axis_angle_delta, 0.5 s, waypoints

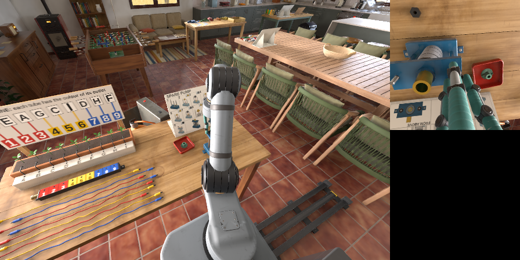R 540 -220 175, 0 0 -100, -63 78 0, 26. Camera 13 134 807, 64 -31 -70, -44 -90 0

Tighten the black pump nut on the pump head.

position: 0.1 -0.2 0.0; rotation: 0.00 0.00 -1.00 49.6; gripper: 4.1
